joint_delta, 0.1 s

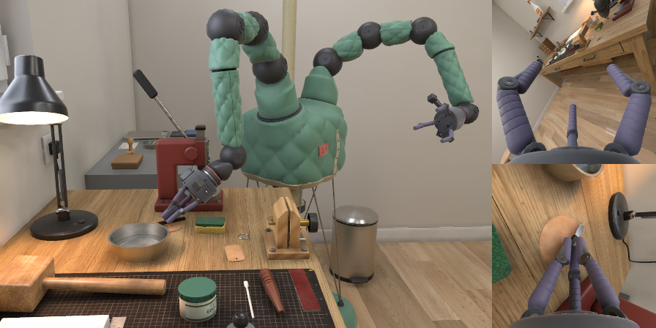R joints 68 29 31 99 45 -57 81, 129 -716 23, -27 -76 -59, -20 -56 81, 9. L joints 19 47 19 83 55 82 16, 509 63 206, -13 -99 -7, -96 14 -25, 102. Torso joints 295. Camera 1032 -1390 487, -65 71 -28, 74 68 0

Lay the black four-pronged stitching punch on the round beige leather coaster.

R500504500497500499500510
